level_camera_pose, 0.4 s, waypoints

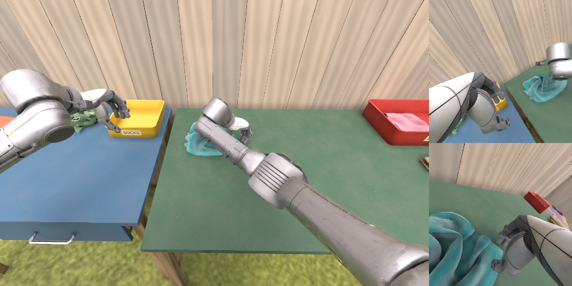R 100 599 658, 2 100 1, 88 -2 48, 36, tips 14 24 134, 25 76 135, 7 77 135, -11 77 132. L -286 373 493, 22 96 18, -10 20 -97, 40, tips 14 -23 134, 25 -79 135, 7 -79 135, -12 -80 131. Base. Head 0 43. Camera 645, 0 68 73, 100 0 0
R525650415502600501588498548036t500500500i500500500m500500500r500500500 L429593373522596518490520403040t500500500i500500500m500500500r500500500 B500500500 E500500

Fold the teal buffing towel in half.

R525657415502600501591498541036r500500499 E501500
